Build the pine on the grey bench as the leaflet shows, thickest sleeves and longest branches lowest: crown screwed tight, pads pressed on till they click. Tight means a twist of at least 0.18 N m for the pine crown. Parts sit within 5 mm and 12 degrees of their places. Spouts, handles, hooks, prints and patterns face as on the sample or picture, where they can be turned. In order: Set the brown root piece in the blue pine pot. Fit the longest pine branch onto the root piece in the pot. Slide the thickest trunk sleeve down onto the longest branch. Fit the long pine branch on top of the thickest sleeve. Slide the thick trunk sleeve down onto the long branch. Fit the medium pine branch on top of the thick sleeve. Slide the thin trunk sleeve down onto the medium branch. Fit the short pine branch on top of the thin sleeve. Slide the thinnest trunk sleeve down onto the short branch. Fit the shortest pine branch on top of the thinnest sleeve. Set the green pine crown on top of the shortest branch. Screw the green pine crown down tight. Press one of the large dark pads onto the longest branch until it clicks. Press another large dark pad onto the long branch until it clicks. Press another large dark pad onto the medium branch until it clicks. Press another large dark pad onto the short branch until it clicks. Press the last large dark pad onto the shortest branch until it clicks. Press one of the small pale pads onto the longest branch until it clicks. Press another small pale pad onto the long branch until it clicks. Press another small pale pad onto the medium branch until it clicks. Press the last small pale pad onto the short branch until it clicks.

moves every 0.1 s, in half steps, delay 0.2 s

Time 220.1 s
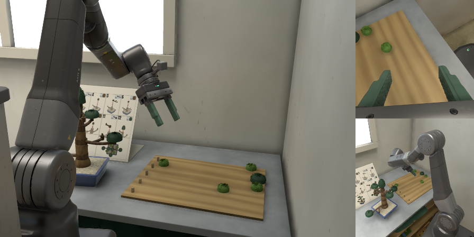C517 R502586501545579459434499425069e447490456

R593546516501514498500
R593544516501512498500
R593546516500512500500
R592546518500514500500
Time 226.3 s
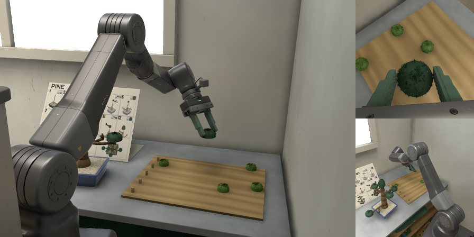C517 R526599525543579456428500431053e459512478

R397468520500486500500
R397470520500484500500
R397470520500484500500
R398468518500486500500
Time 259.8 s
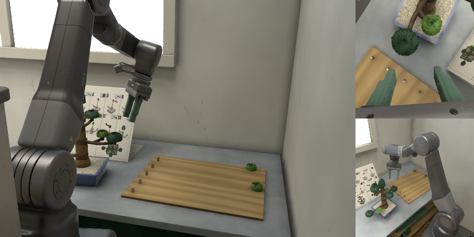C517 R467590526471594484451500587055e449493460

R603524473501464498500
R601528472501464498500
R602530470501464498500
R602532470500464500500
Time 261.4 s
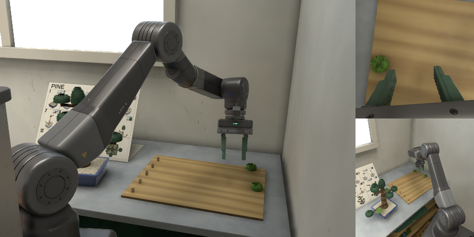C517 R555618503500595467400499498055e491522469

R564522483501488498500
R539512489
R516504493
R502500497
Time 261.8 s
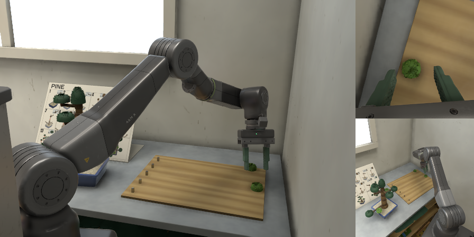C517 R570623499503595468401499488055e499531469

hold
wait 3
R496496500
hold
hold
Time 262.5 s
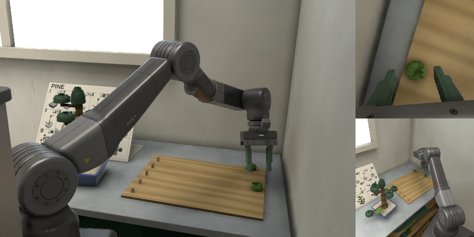C517 R571624499503595468401499489055e500531469

hold
R498512499
R498528499
R498550499
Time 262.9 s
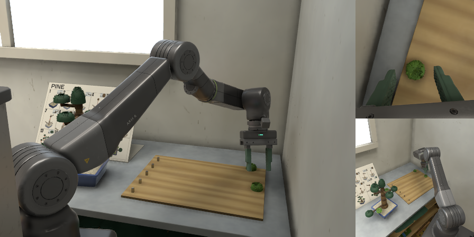C517 R570624499503595468401500489055e500532469

R499562497
R498556496
R497536498
R497516498
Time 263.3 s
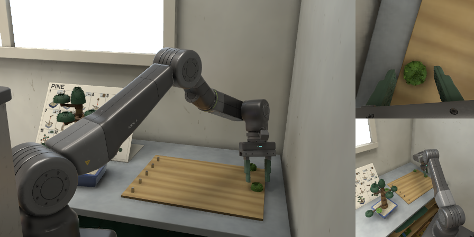C517 R570636499503595467401499489055e502538471

R498504499
hold
R498496499500500500476
hold
hold
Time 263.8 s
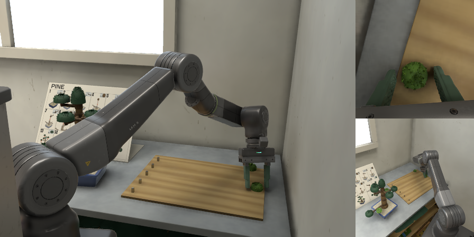C517 R570639499503595468401499489055e502539471

hold
hold
hold
hold
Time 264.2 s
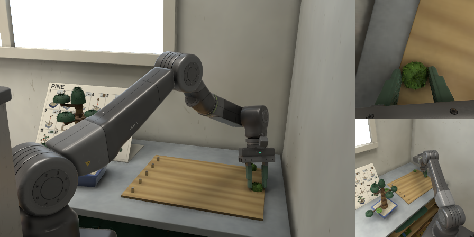C517 R570639499503595467401499489039e502539471

hold
R498484499
R498468499
R496444500
R488428500
R466416505
R443418513
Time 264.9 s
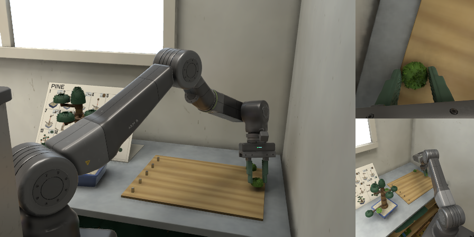C517 R570630499503595468401499489039e500533470

R421426518
R409436523
R401448525
R397456524500500500500
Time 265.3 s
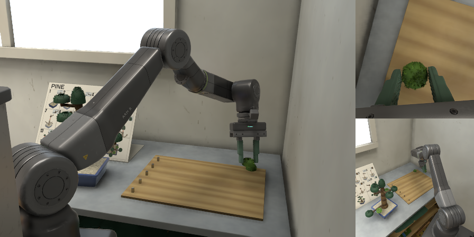C517 R557614503504595468401500488039e488518468

R394464525
R391468526
R391472526
R393472527
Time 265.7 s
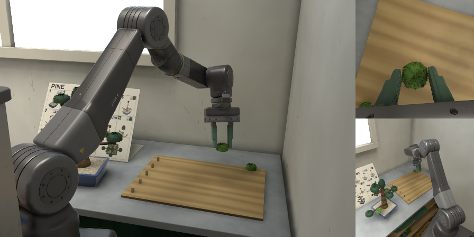C517 R535605509504595468401500488039e474508467

R393472527
R391474526
R391474526
R390474527
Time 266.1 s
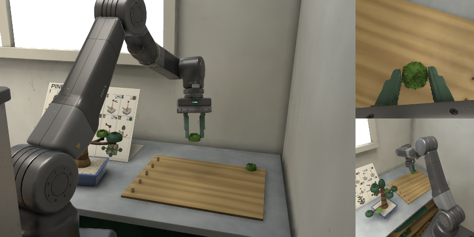C517 R512600515504595468401500488039e461501466

R391474526
R391474526
R391476526
R391478523
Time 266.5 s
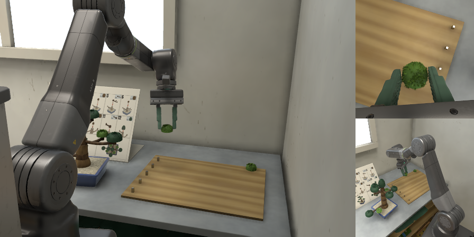C517 R489595521504595468401500488039e449497465

R391478523
R390478520
R389480517
R390482513
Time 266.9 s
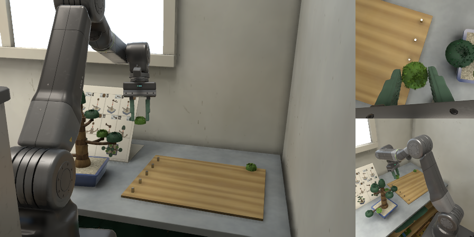C517 R465590527504595468401500488039e438495465

R394484506
R401486501
R425490497
R451494496
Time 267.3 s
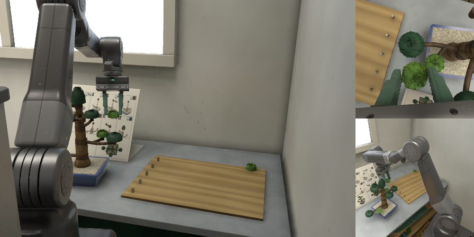C517 R442587530504595468401500488039e428494464

R477498496
hold
hold
hold
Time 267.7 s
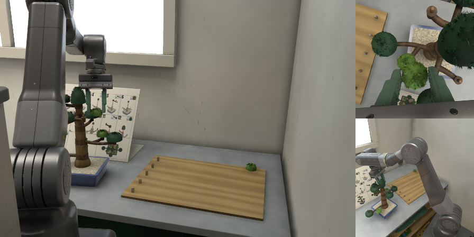C517 R432586529504595468401500488039e425494463

hold
hold
R504498498
hold
hold
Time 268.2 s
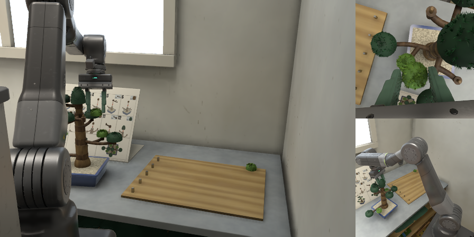C517 R433586529504595468401500488039e425494463

hold
R488500500
R473500502
R450500505
R435502507
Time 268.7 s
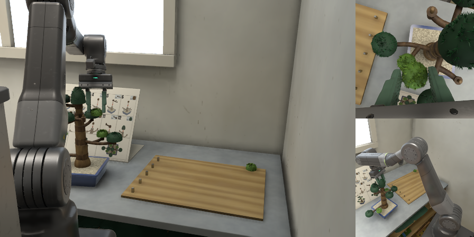C517 R431586529504595468401500488039e424494463

R430506507
R438510507
R460512504
R483514501
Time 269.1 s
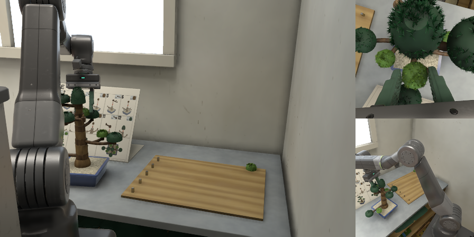C517 R418587531504595468401500488039e418497465

R496516500
R499514497
R501508498
hold
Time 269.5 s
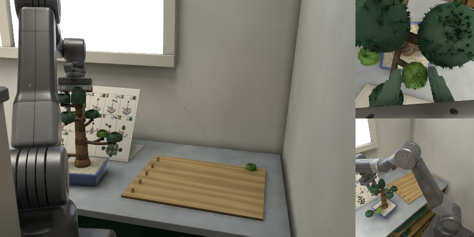C517 R414590532504595468401500488039e417498466

hold
hold
R501508498
R501516498
R501520498
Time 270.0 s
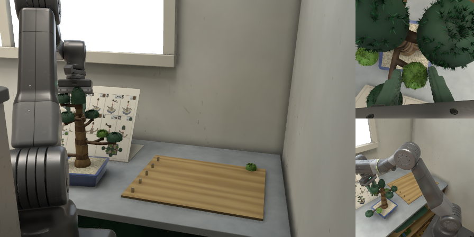C517 R414591532504595468401500488039e417498466

R501524498
R501524498
hold
hold
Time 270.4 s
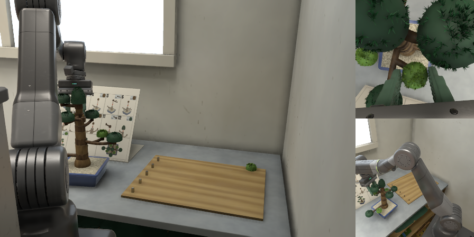C517 R414592532504595468401500488039e416499467

hold
R501506498
R501496498
R501494498
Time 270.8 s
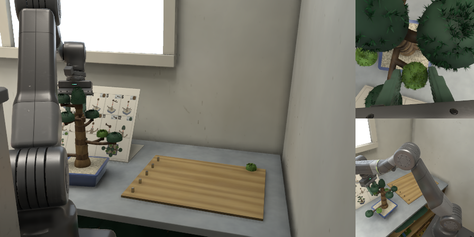C517 R414592532504594467401500489039e416499467

hold
hold
R501496498500500500510
R501498498
hold
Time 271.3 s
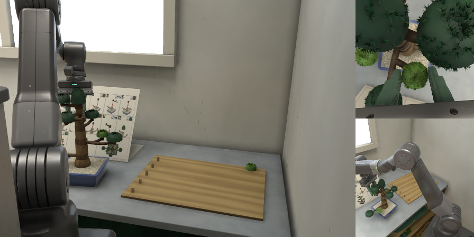C517 R414592532504594467401500489039e417498467

hold
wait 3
R501484498
R502466501
R511448504500498500500
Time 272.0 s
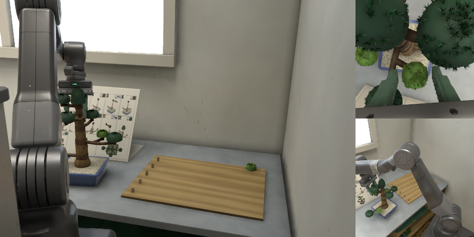C517 R414592532504594467401500489049e417498466

R523438509500496500505
R551440512498490499500
R578446514496482500500
R598462515496474500500
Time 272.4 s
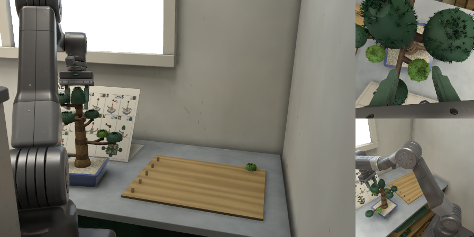C517 R417581534505594467401500486049e419497465

R608480511494466499500
R610498508493464496500
R610510503493464496500
R609520500495462497500
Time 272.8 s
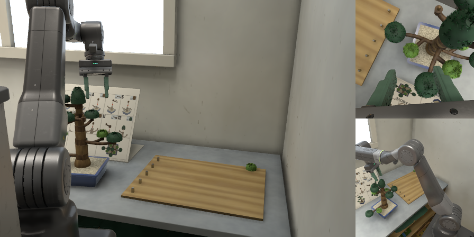C517 R438574537512593465406499466054e426498468

R608526499495462497500
R608530499494462494500
R606534498494462494500
R604536497496464495500
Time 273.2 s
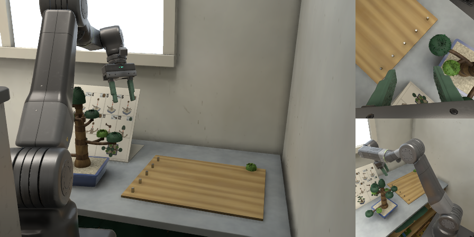C517 R462579538524591466419499441054e434500470

R604536497497464493500
R604538497497462493500
R603538499497462493500
R603540499497462493500
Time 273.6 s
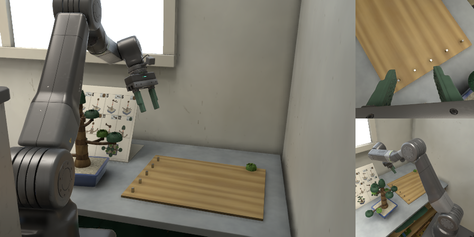C517 R485587537536589471438499422054e442502472

R603540499500462493500
R600540500500464493500
R600540500500464493500
R602540501500462493500
